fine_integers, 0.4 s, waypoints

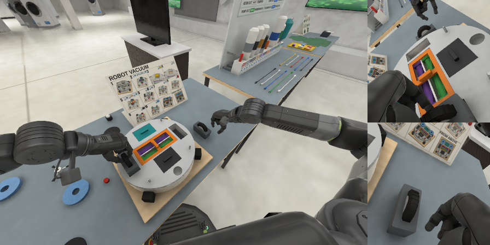R 441 -259 899, -2 6 -100, 96 26 0, 19, tips 15 23 124, 15 70 126, 7 44 74, -10 40 66, -22 39 60. L 330 151 961, 0 -1 -100, -51 86 -1, 4, tips 15 -33 124, 15 -61 126, 7 -45 63, -10 -43 56, -22 -41 51. Base. Head -11 46. Camera 90 -16 1381, 65 -14 -74, -20 -98 1
44121,-25939,89899,-18731,-24554,-625,1880,1490,2322,12442,1501,7007,12551,655,4396,7426,-989,4016,6631,-2155,3902,5963,33006,15068,96140,8289,-30286,178,436,1540,-3333,12444,1540,-6068,12569,690,-4469,6265,-989,-4267,5609,-2166,-4131,5093,0,0,0,-2006,8002

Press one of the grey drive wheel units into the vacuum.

44157,-25991,89864,-18731,-24549,-614,1919,1488,2306,12443,1484,6992,12549,651,4399,7438,-994,3994,6652,-2104,3904,5898,32956,15075,93762,8272,-30311,240,0,1809,-5136,11841,1850,-4349,11902,683,-4485,6326,-1010,-4244,5596,-2125,-4133,5081,-1,9,0,-2004,8001
